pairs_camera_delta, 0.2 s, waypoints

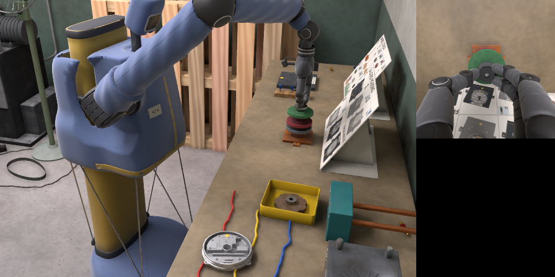R 355 -147 1671, 1 88 47, 32 -45 84, 24, tips 0 -24 176, 15 22 177, -15 24 178. Base. Camera 820, -1 -88 -47

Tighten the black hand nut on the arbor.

position x=-1 y=-1 z=+0 rotation rx=-0.3 ry=+11.9 rz=+6.3 grip=-15 thumb thumb_x=+0 thumb_y=+26 thumb_z=-11 index index_x=+0 index_y=-19 index_z=-7 middle middle_x=+0 middle_y=-22 middle_z=-8 | base forward=+0 left=+0 turn_left=+0.0
